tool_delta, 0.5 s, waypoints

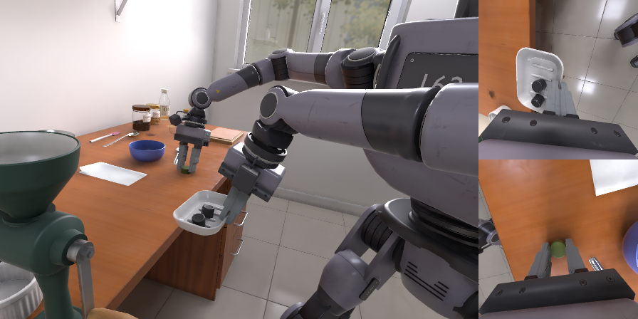R -124 314 745, -9 96 -27, -94 1 35, 30. L 12 255 411, -30 95 10, 89 32 -32, 3. Camera 332, 4 34 94, 99 -12 0

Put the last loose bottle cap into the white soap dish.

R514494476502500501470 L500500499500500500497
